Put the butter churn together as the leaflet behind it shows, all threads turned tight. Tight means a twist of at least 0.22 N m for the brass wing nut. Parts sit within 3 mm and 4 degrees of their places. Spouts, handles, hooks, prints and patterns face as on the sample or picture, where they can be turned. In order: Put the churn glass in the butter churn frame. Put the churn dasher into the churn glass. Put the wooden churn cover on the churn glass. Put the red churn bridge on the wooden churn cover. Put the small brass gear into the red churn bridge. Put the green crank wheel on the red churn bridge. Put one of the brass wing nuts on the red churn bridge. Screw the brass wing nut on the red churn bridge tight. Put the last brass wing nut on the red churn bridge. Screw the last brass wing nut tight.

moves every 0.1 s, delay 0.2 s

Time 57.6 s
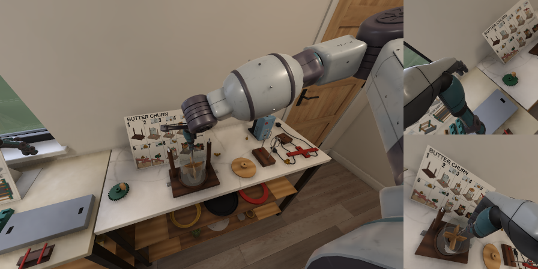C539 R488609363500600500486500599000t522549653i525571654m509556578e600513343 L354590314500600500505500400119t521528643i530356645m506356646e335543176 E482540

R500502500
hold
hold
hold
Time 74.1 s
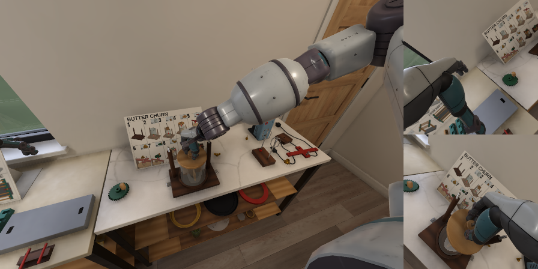C539 R488620363500600500445500584026t521534653i534580654m508583654e600504340 L354590314500600500505500400119t521528643i530356645m506356646e335543176 E482540

Rt500499500i500501500m500501500
R500499500
Ri500501500m500501500
Rt500499500m500501500
Rt500498500i500503500m500503500
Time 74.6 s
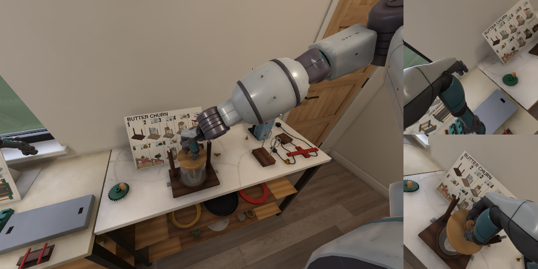C539 R488620363500600500445500584031t521532653i534582655m508585654e600504340 L354590314500600500505500400119t521528643i530356645m506356646e335543176 E482540

Rt500493500i500509500m500507500
Rt500490500i500512500m500510500
Rt500492500m500507500
Rm500503500
hold
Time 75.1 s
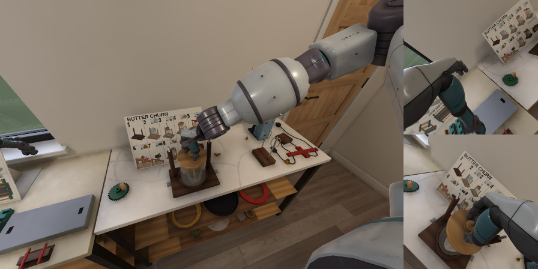C539 R488620363500600500445500584048t521524653i534592655m508593654e600504340 L354590314500600500505500400119t521528643i530356645m506356646e335543176 E482540

hold
hold
R500496500
R500490500
R500481500
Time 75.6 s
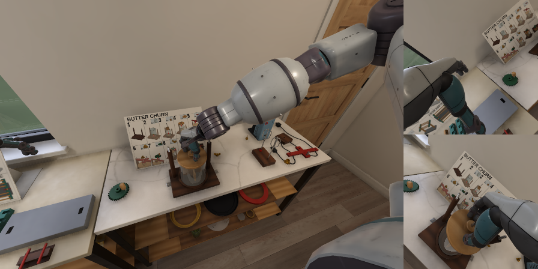C539 R488619363500600500445500584052t521522653i534594655m509595654e601503340 L354590314500600500505500400119t521528643i530356645m506356646e335543176 E482540

R501474500e507485490
R504467500500499500500
R509463501500497500500t500498500i500501500m501501500
R517459503500495500500t500495500i500505500m501505500
